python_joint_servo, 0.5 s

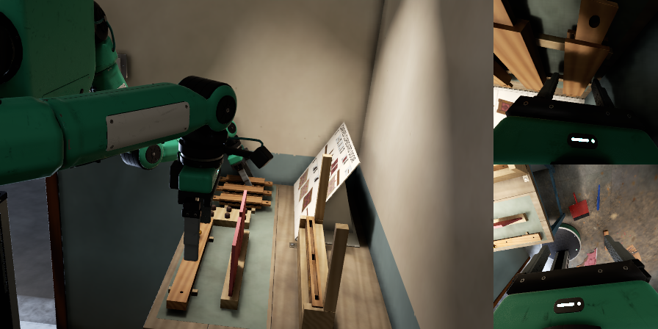R joints 83 64 -86 122 -94 89 -122, 480 -299 1138, 0 0 -100, 0 -100 0, 110. L joints 17 15 55 70 20 -76 -59, 507 680 830, 50 0 -86, 0 100 0, 66. Torso joints 817. Base. Camera 585 -981 1519, -5 93 -35, 99 8 7
right.servo_j([1.441, 1.119, -1.503, 2.126, -1.645, 1.558, -2.136])
right.gripper.move(0.110)
left.servo_j([0.302, 0.269, 0.964, 1.221, 0.352, -1.328, -1.037])
left.gripper.move(0.066)
torso.move(0.817)
base.move(0.000, 0.000, 0.000)

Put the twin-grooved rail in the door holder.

left.servo_j([0.301, 0.269, 0.963, 1.221, 0.352, -1.329, -1.035])
left.gripper.move(0.035)
